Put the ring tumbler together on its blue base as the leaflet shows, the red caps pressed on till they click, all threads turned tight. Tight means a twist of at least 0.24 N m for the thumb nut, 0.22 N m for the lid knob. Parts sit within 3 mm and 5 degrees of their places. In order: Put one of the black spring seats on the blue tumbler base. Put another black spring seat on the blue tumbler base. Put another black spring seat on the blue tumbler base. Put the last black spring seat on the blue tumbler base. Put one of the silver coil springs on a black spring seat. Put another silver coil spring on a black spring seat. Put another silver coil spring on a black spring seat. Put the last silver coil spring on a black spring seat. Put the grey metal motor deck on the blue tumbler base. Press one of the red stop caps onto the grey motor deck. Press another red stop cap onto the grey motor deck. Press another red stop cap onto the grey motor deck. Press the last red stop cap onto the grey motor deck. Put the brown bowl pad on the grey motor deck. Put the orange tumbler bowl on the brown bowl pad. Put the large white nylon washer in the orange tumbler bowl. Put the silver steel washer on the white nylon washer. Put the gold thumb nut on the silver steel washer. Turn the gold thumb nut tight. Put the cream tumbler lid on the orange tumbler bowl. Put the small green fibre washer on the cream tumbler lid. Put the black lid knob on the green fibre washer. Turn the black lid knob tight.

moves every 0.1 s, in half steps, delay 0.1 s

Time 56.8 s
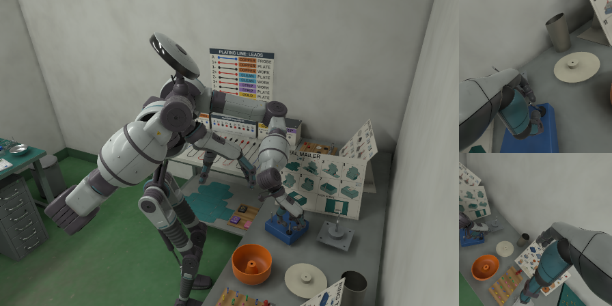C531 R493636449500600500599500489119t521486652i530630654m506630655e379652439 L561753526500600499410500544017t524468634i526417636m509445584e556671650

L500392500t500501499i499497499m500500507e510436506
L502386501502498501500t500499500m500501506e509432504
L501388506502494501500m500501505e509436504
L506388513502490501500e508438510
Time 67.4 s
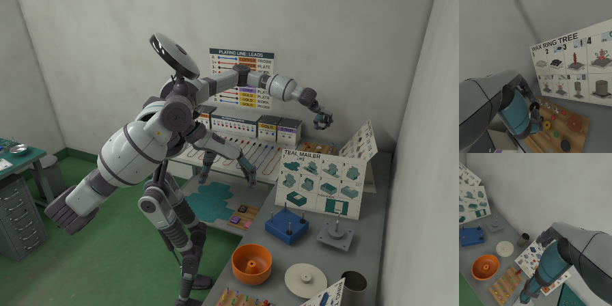C531 R493636450500600500599500489119t521486652i530630654m506630655e379652439 L633720693501600501410501457010t524464633i526422635m509445579e514648748

L444484395499508502500e511494490
L441486396498508503500e516496486
L443484397498508503500e521494482
L443486397499506502500e526496478
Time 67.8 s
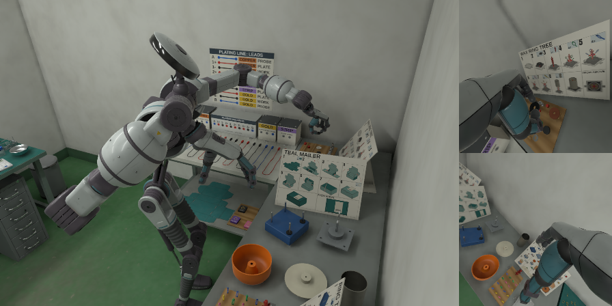C531 R493636449500600500599500489119t521486652i530630654m506630655e379652439 L621716672501600500407501462010t524464633i526422635m509445579e517647746

L443486397499506502500e529496473
L444484395501508503500e532494468
L444484398501508503500e537494464
L443486397499508502500e539494461
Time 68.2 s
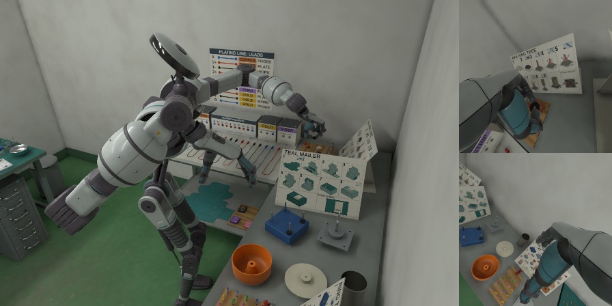C531 R493636449500600500599500489119t521486652i530630654m506630655e379651439 L610712651501600500406501467010t524464633i526422635m509445579e523646740

L443486397499506502500e541496458
L444478398500506500500e543492452
L444484398501508503500e546494444
L443486399501508503500e547494438
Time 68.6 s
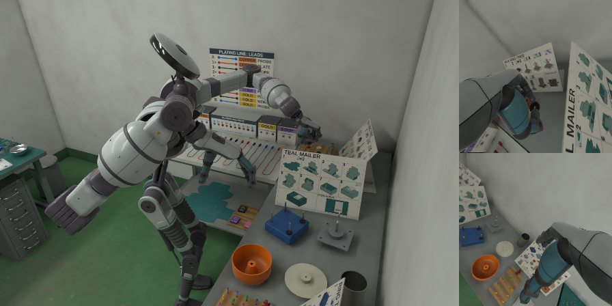C531 R493636450500600500599500489119t521486652i530630654m506630655e379652439 L598710630501600500404501471010t524464633i526422635m509445579e531645730

L444484398500506500500e548492436
L442486398500506500500t501494498i501506498m500499499e549494431
L444484398499508502500t501493497i501507497e548492426
L444480398499508502500t501494497i501506497e546490418
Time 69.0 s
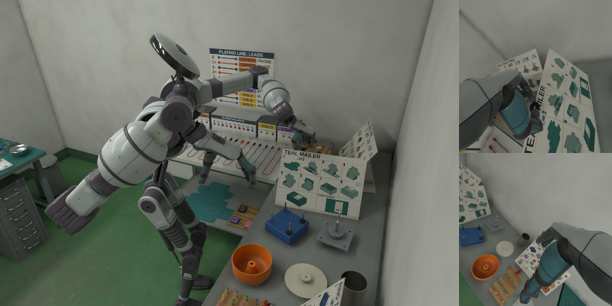C531 R493636449500600500599500489119t521486652i530630654m506630655e379652439 L587706609501600500403501476010t524464633i526422636m509444579e541644717

L443484399502506501500t501495498e546494413
L443486399502506501500t500494498e544494409
L444494398500508500500t500493497i501507497e540498404
L444502398499508502500t500492497i501508497e537502402
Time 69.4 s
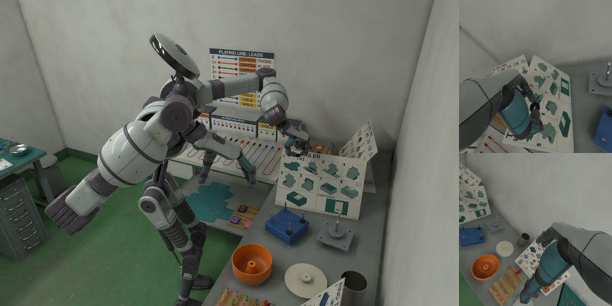C531 R493636449500600500599500489119t521486652i530630654m506630655e379652439 L575703588501600500402501480011t524464633i526423635m509444578e550642698

L444520402499508502500t501491496i502508496e532514402
L449542410499506502500e527526403
L457564423500506500500e519538415
L466586438500508500500t501492497i501508497e513550432
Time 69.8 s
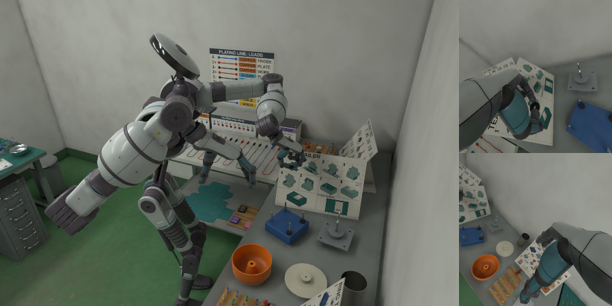C531 R493636449500600500599500489119t521486652i530630654m506630655e379652439 L565711569500600501401500485011t524464633i527423635m509444578e556647679

L476602456500508500500t501491497i501508496e505560456
L486610474497508501500e499564476
L495604490e495558490
L498598499e495556497
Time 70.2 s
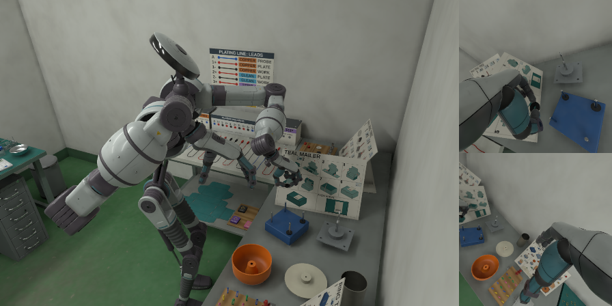C531 R493636449500600500599500489119t521486652i530630654m506630655e379651439 L561729563500600501401500490011t524464634i527423635m509444578e556656672

L500580500498502499500e495544497
L500562500e494534498
L500540500
Lt501492497
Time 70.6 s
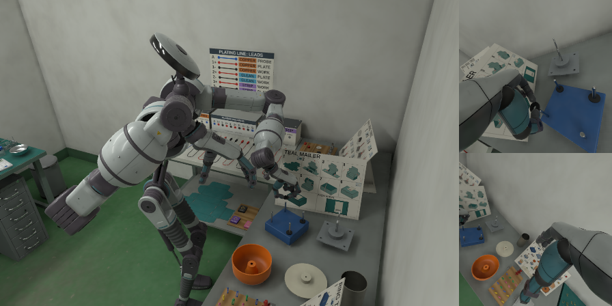C531 R493636449500600500599500489119t521486652i530630654m506630655e379652439 L561745562500600500400500491011t524464634i527423635m509444578e555666671

L499506502t501495498i501505498
Lt500496498i500504498
Lm500501501
hold
